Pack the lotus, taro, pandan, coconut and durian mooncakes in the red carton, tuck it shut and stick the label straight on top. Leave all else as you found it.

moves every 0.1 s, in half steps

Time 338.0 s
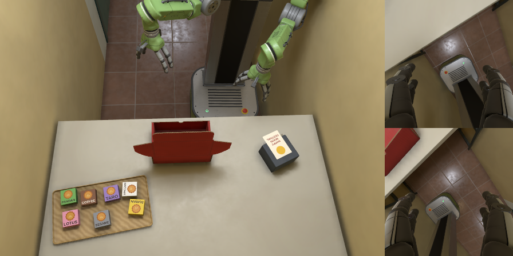C564 R471777464503599487417509555126t518426647i518574647m482574647r482426647e525742517 L579798444491600497413493549126t518574647i518426647m482426647r482574647e621755511

R502502501 L502502501t500499500i500501500m500501500r500499500
R498500496498502499500t500506500i500494500m500494500r500506500 L509506492495496493500t500494500i500506500m500506500r500494500
R496500486496502499500t500512500i500489500m500489500r500511500 L519512480486488486500t500488500i500512500m500512500r500488500
R493498474493504499500i500489500m500489500r500511500e489490491 L533518460473480476500t500488500i500512500m500512500r500488500
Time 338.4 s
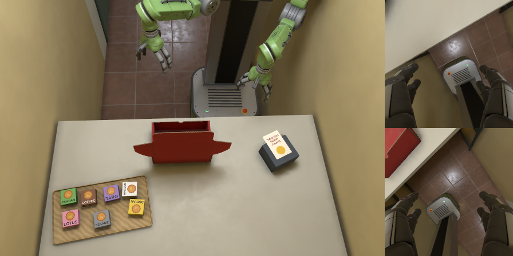C564 R470776462503599485418511556115t518435647i518566647m482566647r482434647e524742517 L582799441497600491410502545114t518565647i518435647m482435647r482565647e621755511

R491496464490506497500t500509499i500489499m500489499r500511499 L545516441463472467500t500491500i500511500m500511500r500489500
R488490454487510494500t500506500i500489500m500489500r500511500 L555506426449468461500t500494500i500511500m500511500r500489500
R487488446482512493500t500505500i500489500m500489500r500511500 L561492413435466460500t500495500i500511500m500511500r500489500
R488486439479514494500t500506500i500488500m500488500r500512500 L557472405423470465500t500495500i500511500m500511500r500489500
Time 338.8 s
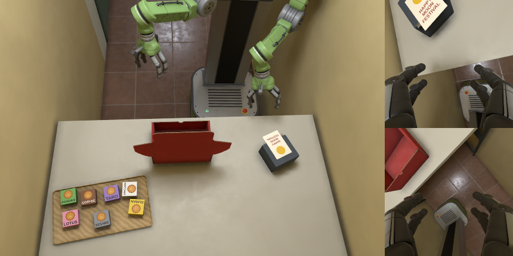C564 R467774451505597475423520560094t518443647i518553647m482553647r482447647e520740513 L594799423528586458409537516092t518557647i518448647m482448647r482552647e620758512

R488484436478514492500t500507500i500489500m500489500r500511500 L550452404413476473500t500494500i500511500m500511500r500489500
R491482436478514489500t500508500i500496500m500496500r500504500 L536438411411486482500t500492500i500504500m500504500r500496500
R491482438478512489500t500508500i500495500m500495500r500505500 L521432424416498489500t500492500i500504500m500504500r500496500
R493480442478512489500t500508500 L508436437424508495500t500491500i500503500m500503500r500497500
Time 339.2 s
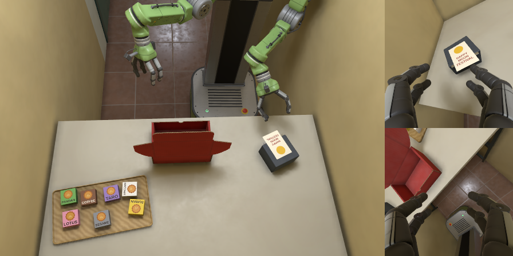C564 R465771439509592463430532563079t518451647i518546647m482546647r482454647e515740509 L600787407541552425413547485078t518549647i518455647m482455647r482545647e622761515

R495480447479512491500t500499500i500494500m500494500r500506500e483508486 L499440445432514501500t500501500i500506500m500506500r500494500e510508513
R496482451479512491500t500509500i500480498m500480498r500520498 L493450455442520507500t500492499i500520497m500520497r500480497e516510521
R495482452479512491500t500502500i500499500m500499500r500501500 L489458463451526512500t500499500i500501500m500501500r500499500
R496484458481512492500t500504500 L489468473459530516500t500496500
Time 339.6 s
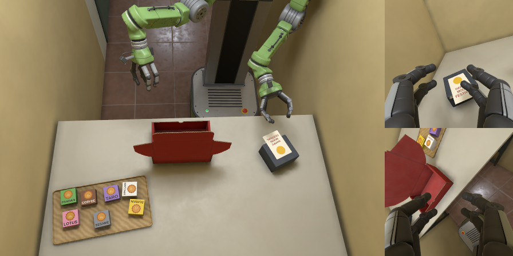C564 R464767428511585449438546563058t518458647i518533646m482533646r482467646e512741506 L599775396529519406409536479059t518542647i518467646m482467646r482533646e625763518

R496484461482510493500 L488474477466532519500
R496486463484510495500 L487480481474534520500
R497488466484510495500 L487482484479534522500
R497490469484508497500 L488484490484534526500
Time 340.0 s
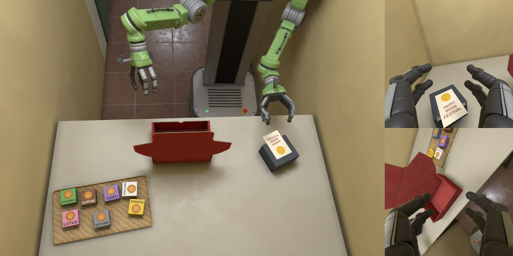C564 R463763419511577438445557561068t518458647i518541647m482541647r482459647e511742505 L594769391502501400401517498067t518542647i518458647m482458647r482542647e627764522

R497492472486506499500 L486482491487536525500
R497492472487506500500 L484476495490538525500
R497496475487506503500 L483472496491538526500
R497496475491506505500 L479468501494538526500
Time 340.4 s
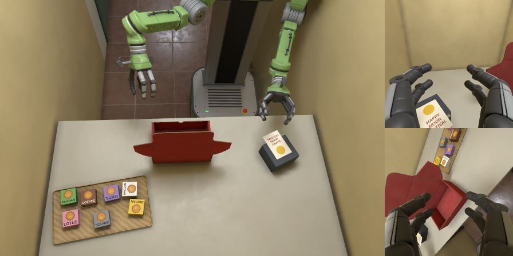C564 R462761413508572431447562558068t518458647i518541647m482541647r482459647e511743504 L590764390477492403403499523067t518542647i518458647m482458647r482542647e627766525

R498498477492504506500 L475466503497540523500
R498498477492502509500 L471460504499542520500
R496500479493502512500 L467456506500544516500
R495502481495502516500 L461458510505546509500
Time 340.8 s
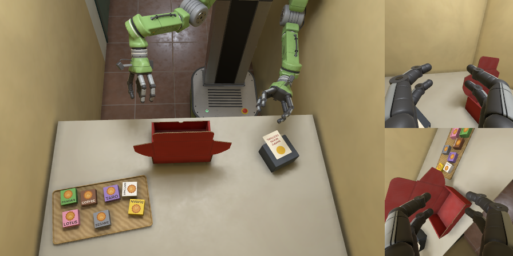C564 R461761408501569428444561556068t518458647i518541647m482541647r482459647e511745504 L583755391451488414414487550068t518542647i518458647m482458647r482542647e626766522

R495504481496500517500 L457456511506548505500
R495502481499498520500 L454462512511546496500
R496502479501498524500 L453468510514544489500
R494500479501498527500 L454474509521540478500
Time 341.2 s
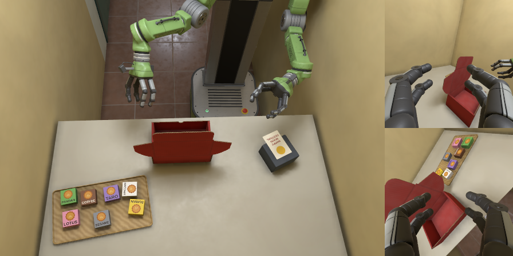C564 R460761404493568427436553556068t518458647i518541647m482541647r482459647e512746503 L574748394429494430431484571068t518542647i518458647m482458647r482542647e625764513

R495500478503496531500 L459478506527536470500
R495498478505494535500 L468478498530526460500
R493496477508492538500 L480476489534514453500
R493492477510492539500 L495466481532498448500
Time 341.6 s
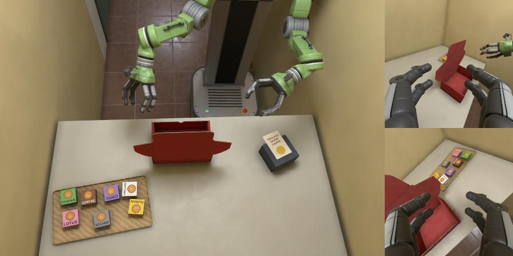C564 R458760398478568430422531554068t518458647i518541647m482541647r482459647e513747501 L567744393422532447440485579068t518542647i518458647m482458647r482542647e624759498

R493486477510492539500 L510452475529484449500
R495486481509492536500 L522440476522474454500
R495484483507492532500 L528432482516468461500
R499486489507494526500 L529434487510468472500
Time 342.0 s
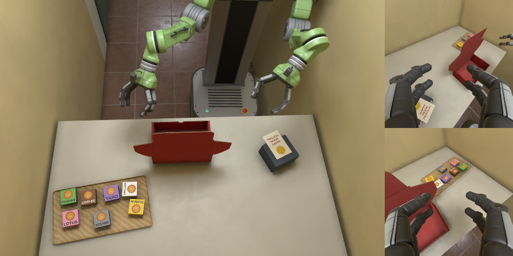C564 R456757394466566433414507550068t518458647i518541647m482541647r482459647e514747497 L572732388446560441424496565068t518542647i518458647m482458647r482542647e619747483

R500488490505496519500 L523444493505474481500
R501492496503498513500 L515464497503482490500
R501498498 L507484501501492496500
hold
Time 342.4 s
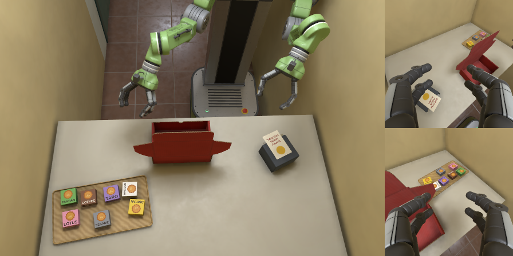C564 R456756393462564433413499549068t518458647i518541647m482541647r482459647e514747496 L575725387457564437417500556068t518542647i518458647m482458647r482542647e615741478

L500502503
Le495522481
hold
hold
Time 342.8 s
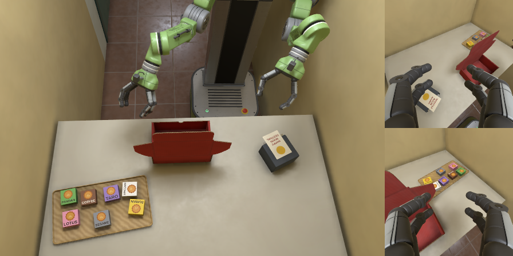C564 R456756393462564433413500549068t518458647i518541647m482541647r482459647e514747496 L575726386457564437417500556068t518542647i518458647m482458647r482542647e615742477

Le495518483
Le495518483
L502502504
R502502504
L502502504
hold
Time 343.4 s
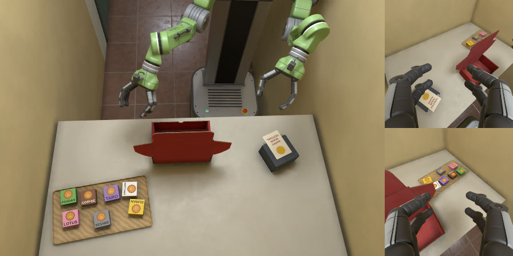C564 R456756393462564433413500549068t518458647i518541647m482541647r482459647e514747496 L575726387457564437417500556068t518542647i518458647m482458647r482542647e615742478

R500500503
hold
R505502504500498500500t500503500i500497500m500497500r500503500
R520510504504496498500t500509500i500491500m500491500r500509500
R539520503507492498500t500512500i500488500m500488500r500512500
R560530502513488497500t500512500i500488500m500488500r500512500
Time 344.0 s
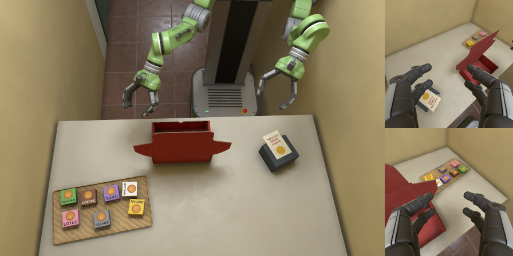C564 R460758393464566434412499547054t518465647i518535647m482535647r482465647e515747497 L575726387457564437417500556068t518542647i518458647m482458647r482542647e615742478

R577538501515484497500t500512500i500488500m500488500r500512500
R591546499518480497500t500508498i500489497m500489497r500511497
R598550500519478495500t500502500i500498500m500498500r500502500
R602552498519478495500t500503499i500496499m500496499r500504499
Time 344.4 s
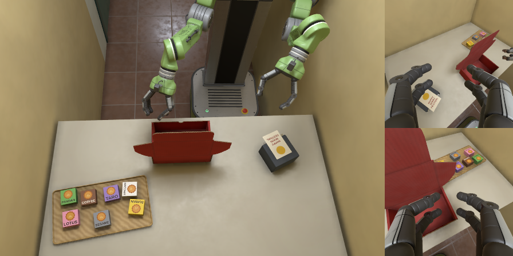C564 R478767393474575439406496535030t518476646i518523645m482523645r482477645e519748499 L575726387457564437417500556068t518542647i518458647m482458647r482542647e615742478

R602550495519478495500t500511497i500486496m500486496r500514496
R600552494519476495500t500501501i500499501m500499501r500501501
R600550494521476494500t500505499i500492498m500492498r500508498
R600550494521476494500t500494502i500507503m500507503r500493503
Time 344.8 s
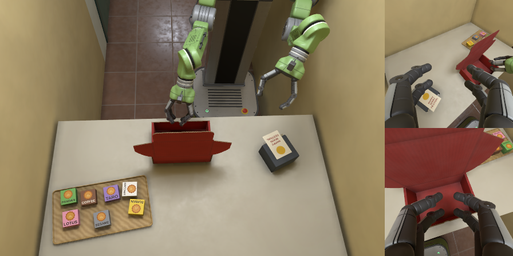C564 R499778392486583447402495519021t518480646i518518645m482518645r482482645e523748497 L575726387457564437417500556068t518542647i518458647m482458647r482542647e615742478

R600548494518478494500
R599550493518478494500
R598550494518480494500
R586550496515482494500
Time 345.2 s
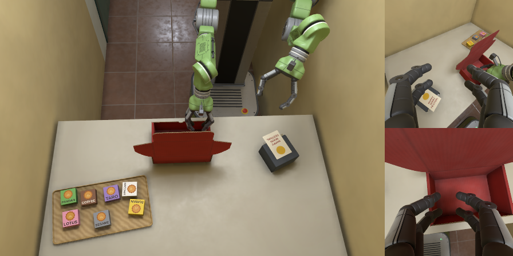C564 R519788390496590457400497503029t518477647i518522647m482522647r482478647e526747493 L575726387457564437417500556068t518542647i518458647m482458647r482542647e615742478

R569548497511486496500i500501500m500501500r500499500
R547544500508490496500
R526534500
R510520500
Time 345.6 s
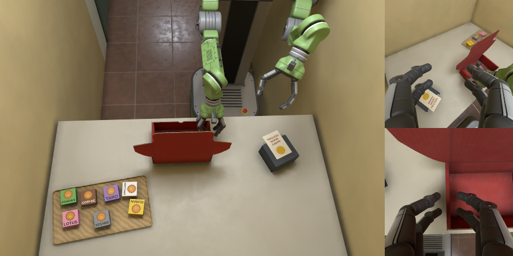C564 R530797390501593463400500496030t518477647i518523647m482523647r482477647e528747490 L575726387457564437417500556068t518542647i518458647m482458647r482542647e615742478

R502506501
hold
hold
R500502503
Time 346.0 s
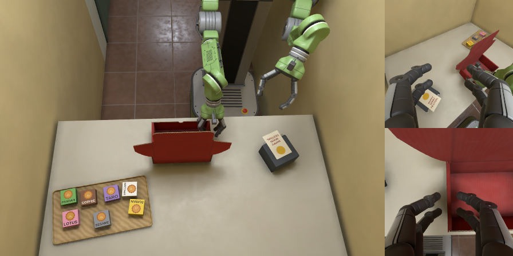C564 R530797390501593463400500496030t518477647i518523647m482523647r482477647e528747490 L575726387457564437417500556068t518542647i518458647m482458647r482542647e615742478

R499514502
R499528502t500503500i500497500m500497500r500503500
R500538500t500505500i500494500m500494500r500506500
R502540501t500505500
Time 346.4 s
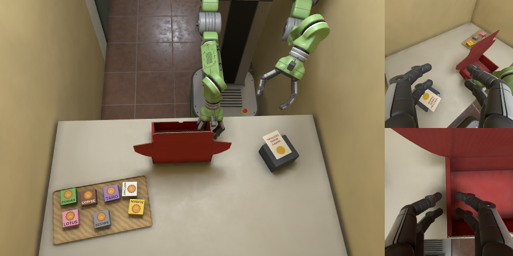C564 R530803390501593463400500496023t518480647i518520647m482520647r482480647e528748490 L575726387457564437417500556068t518542647i518458647m482458647r482542647e615742478

R502536501t500505500i500494500m500494500r500506500
R500528503t500505500i500494500m500494500r500506500
R500518503t500505500i500494500m500494500r500506500
R500510503t500505500i500494500m500494500r500506500
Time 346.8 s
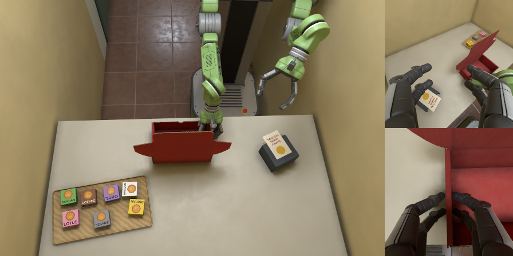C564 R530808390501593463400500496011t518486647i518513647m482513647r482487647e528750490 L575726387457564437417500556068t518542647i518458647m482458647r482542647e615742478

Rt500505500i500494500m500494500r500506500
R502504501500498500500t500505500i500494500m500497500r500503500
R506502505500494500500t500502499i500495498m500495498r500505498
R515498510500490500500t500507497i500487494m500488494r500513494
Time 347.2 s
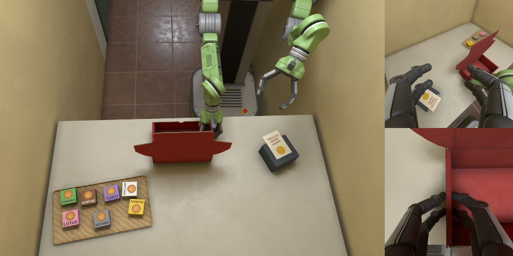C564 R531808390502593463400500493007t518489647i518511648m482511647r482489647e528750490 L575726387457564437417500556068t518542647i518458647m482458647r482542647e615742478

R526498516500484500500t500511494i500480489m500480490r500520490
R533496517500478500500t500513494i500479489m500480490r500521489e503508513
R538498520500472500500e504508514
R539500522500470500500t500512494e504506514
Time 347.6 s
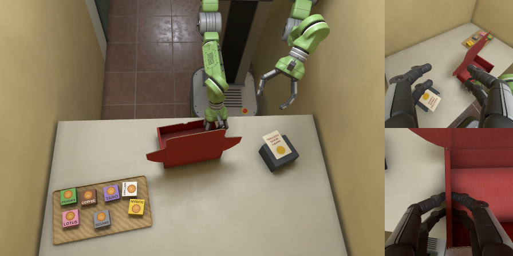C564 R538808394508593464403500477004t518490646i518510647m482510646r482490647e529751493 L575726387457564437417500556068t518542647i518458647m482458647r482542647e615742477

R534500518500474500500e504502511
R529504516500478500500e502502507
R521506512500482500500e501502506
R515506510500486500500t500509496i500485493m500485493r500515493e500502503
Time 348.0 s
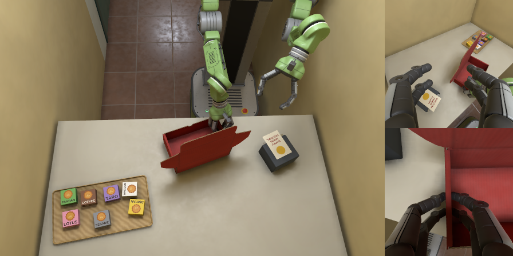C564 R544808396513593465407500463004t518490646i518510647m482510646r482490646e529752495 L575726387457564437417500556068t518542647i518458647m482458647r482542647e615742477

Rt500503499i500495498m500495498r500505498
Rt500499500i500501500m500501500r500499500
Rt500499500i500501500m500501500r500499500
Rt500498500i500501500m500502500r500498500
Rt500498500i500502500m500502500r500498500
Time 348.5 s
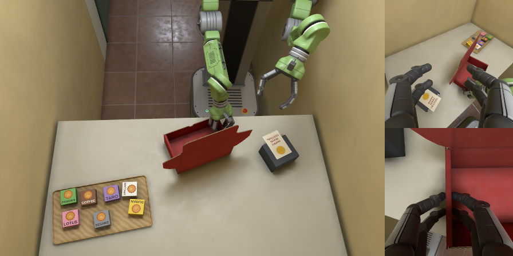C564 R544809397514593466408500461009t518488646i518512647m482512647r482487647e529752495 L575726387457564437417500556068t518542647i518458647m482458647r482542647e615742477

Rt500494500i500507500m500506500r500494500
Rt500490500i500512499m500511500r500490500
Ri500509500
Ri500506500m500506500
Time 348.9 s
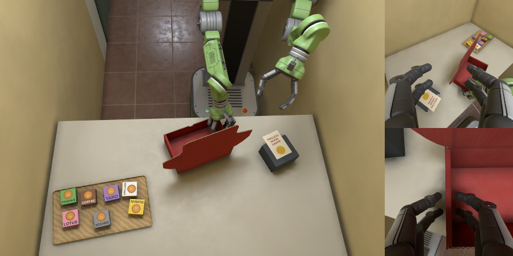C564 R544809397514593466408500461028t518478646i518522647m482522647r482479647e529752495 L575726387457564437417500556068t518542647i518458647m482458647r482542647e615742477

Ri500502500
hold
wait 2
R502482501
R500460503
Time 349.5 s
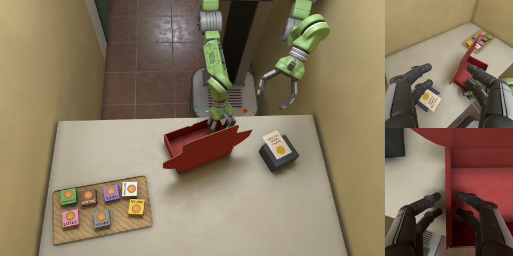C564 R544808397514593466408500462030t518477646i518523647m482523647r482477647e529752495 L575726387457564437417500556068t518542647i518458647m482458647r482542647e615742477

R495436503
R482426506501502498500
R450436508501506498500
R416462517503512500500t500497500i500502500m500503500r500497500
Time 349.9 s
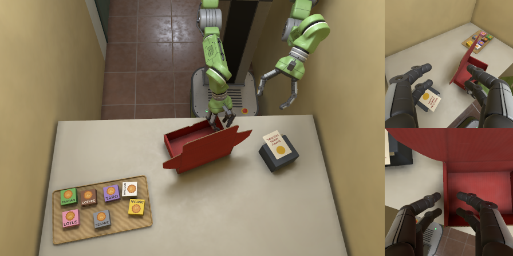C564 R540794397514593465407500463030t518477646i518523647m482523647r482477647e528748495 L575726387457564437417500556068t518542647i518458647m482458647r482542647e615742477

R394488519503514503500t500491500i500508500m500509500r500492500
R388502520503516503500t500486500i500513500m500514500r500486500
R388510520503516503500t500484500i500517500m500517500r500483500
R390514521502516501500
